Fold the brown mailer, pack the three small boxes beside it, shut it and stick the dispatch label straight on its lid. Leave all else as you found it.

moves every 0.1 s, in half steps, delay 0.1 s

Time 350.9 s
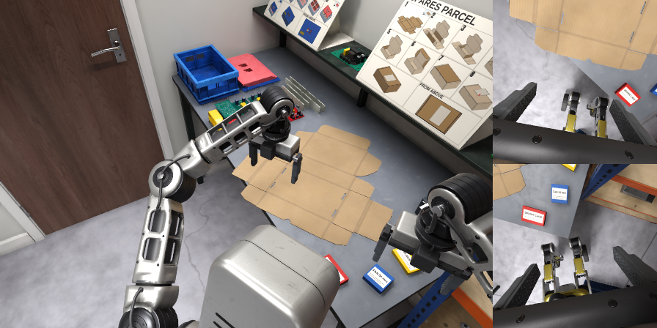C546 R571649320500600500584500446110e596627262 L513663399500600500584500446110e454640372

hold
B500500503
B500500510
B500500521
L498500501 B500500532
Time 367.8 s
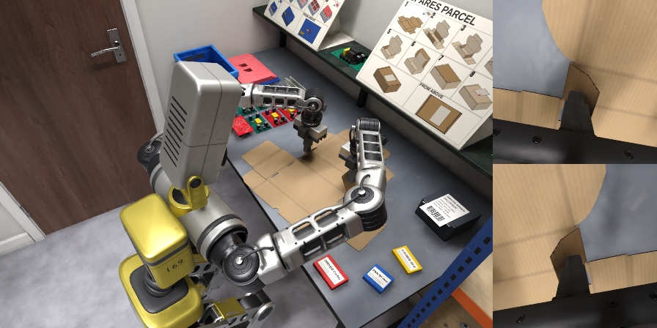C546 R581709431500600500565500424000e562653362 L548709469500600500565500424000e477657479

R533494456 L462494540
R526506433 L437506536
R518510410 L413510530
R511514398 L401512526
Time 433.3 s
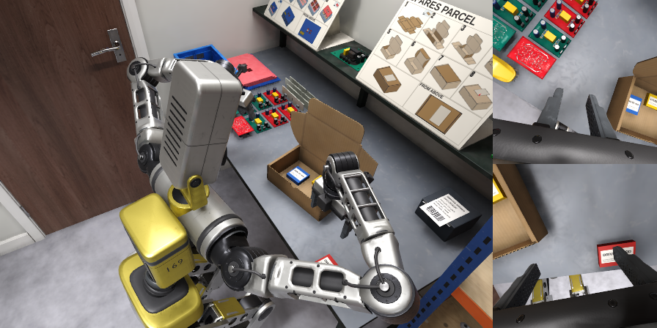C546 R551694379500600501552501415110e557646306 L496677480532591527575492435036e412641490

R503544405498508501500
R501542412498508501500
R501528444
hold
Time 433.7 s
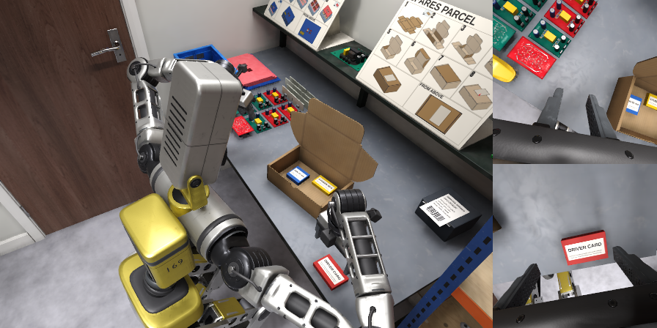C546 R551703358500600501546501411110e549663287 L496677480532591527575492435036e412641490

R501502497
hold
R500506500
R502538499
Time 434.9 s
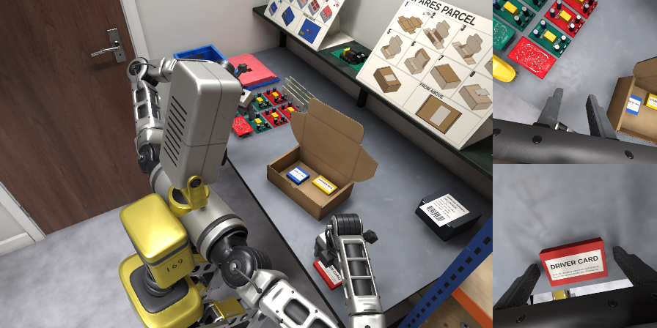C546 R552718356500600500547500412110e547670284 L496677480532591527575492435036e412641490

hold
hold
R500494500
R500466500
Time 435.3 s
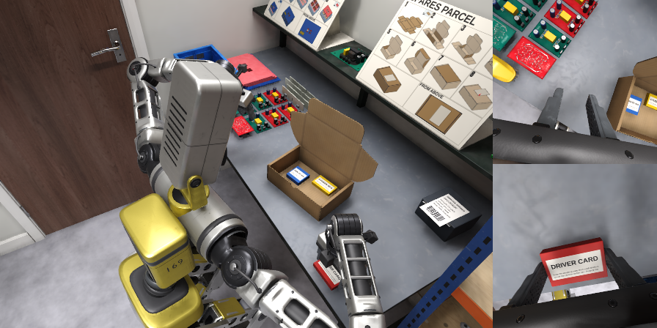C546 R552718356500600500547500412083e547670284 L496677480532591527575492435036e412641490

R500440500
R500454500500500500490
R500484500
hold
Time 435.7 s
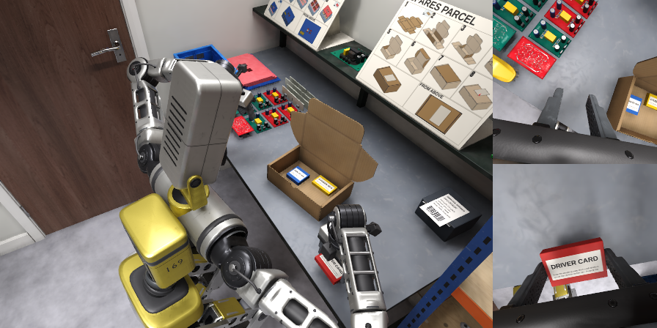C546 R552709356500600500547500412083e548668285 L496677480532591527575492435036e412641490

hold
hold
R500500500
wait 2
R499460509
R500426523500498500500e517450528
R499432554500494500500
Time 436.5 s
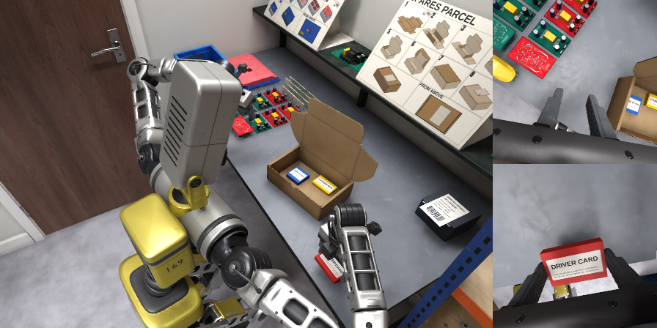C546 R552706356500600500547500412082e548666286 L496677480532591527575492435036e412641490

R498456580500492500500
R497470595500492500500
R496474598502492499500
R497482599502492499500e522442594
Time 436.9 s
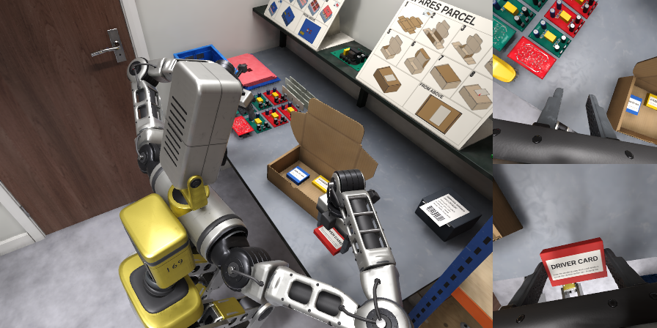C546 R551695371500600499551500414082e555650300 L496677480532591527575492435036e412641490

R497488601502492499500e517450596
R497496601500490500500e513464598
R497502599502490499500e509476599
R497504601502492499500e504482597
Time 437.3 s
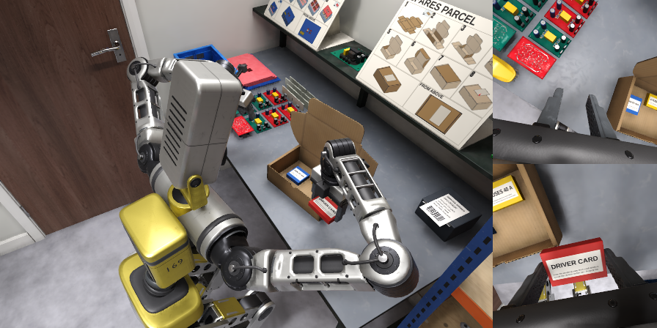C546 R550692393500600499557499418082e559640322 L496677480532591527575492435036e412641490

R499504601502492499500e500490598
R499508601502490499500e496498598
R499516594502490499500e493504590
R499548565e500518564
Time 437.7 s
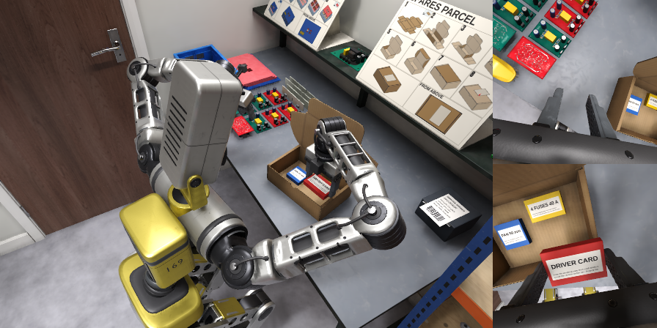C546 R549693414500600499562500422082e559637343 L496677480532591527575492435036e412641490

R502580533e509530535
R502592510
R501586502
R502564499
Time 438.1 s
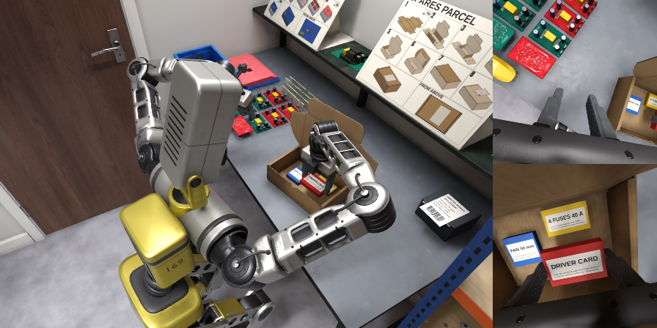C546 R549707424500600500564500423082e560642353 L496677480532591527575492435036e412641490

R501542497
R499520498
R500506500
hold
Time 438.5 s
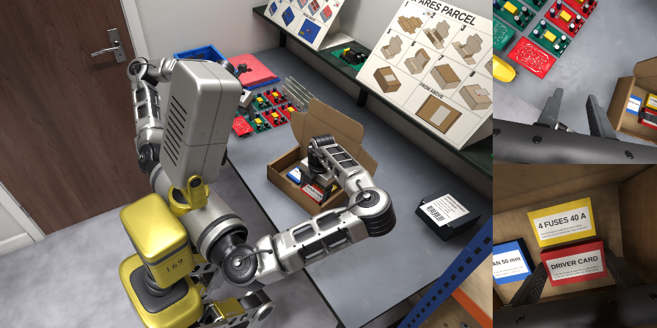C546 R549717424500600500564500423082e562647354 L496677480532591527575492435036e412641490

hold
R500500500500500500514
R500500500500500500511
hold
hold
